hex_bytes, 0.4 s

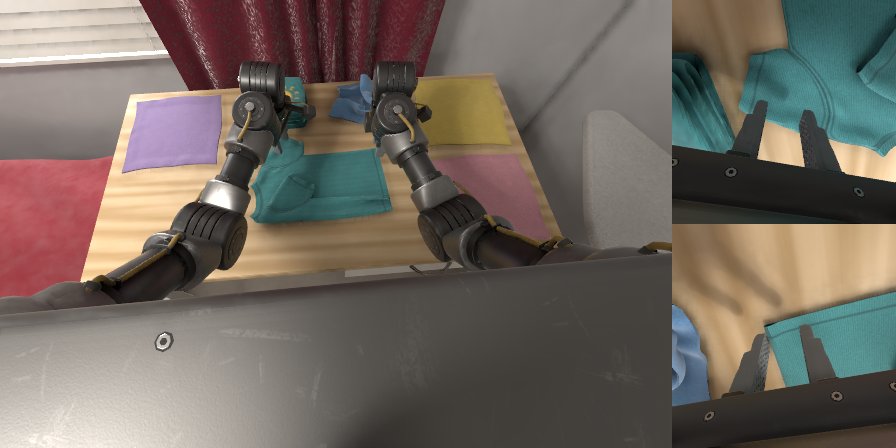R 110 621 496, 0 100 5, 9 5 -99, 32. L -144 617 505, -2 99 12, -32 10 -94, 34. Base. Camera 1517, 0 91 40, 100 0 0

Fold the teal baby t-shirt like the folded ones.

7ED7938B0721809815BBB81B68D8C96948897CDB14800800800
